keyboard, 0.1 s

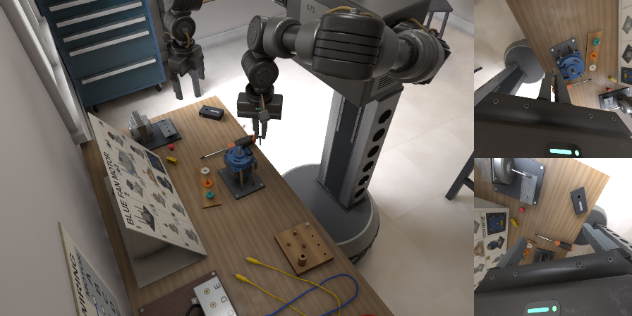R -183 684 953, 0 100 1, 51 -1 86, 110. L 30 677 710, 0 100 0, -99 0 16, 8. Base. Camera 895, -4 74 68, 100 5 0

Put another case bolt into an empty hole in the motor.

L> a12 f5 w18 e2 x1
